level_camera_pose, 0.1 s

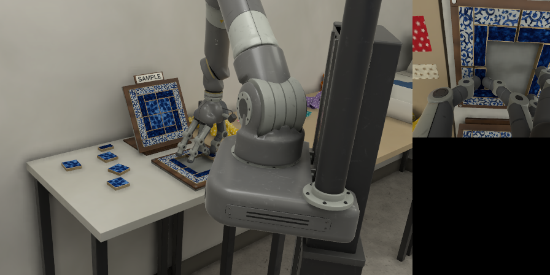R 51 638 1432, 0 100 0, -76 0 -65, 2, tips 0 -13 176, 30 106 170, 0 12 178, -30 106 170. Base. Camera 1482, 2 39 92, 100 -6 0
R513660608500600500424500435002t500500500i500500500m500500500r500500500 B500500500

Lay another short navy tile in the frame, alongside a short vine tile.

R513660609500600500424500435000t500503498m500494497
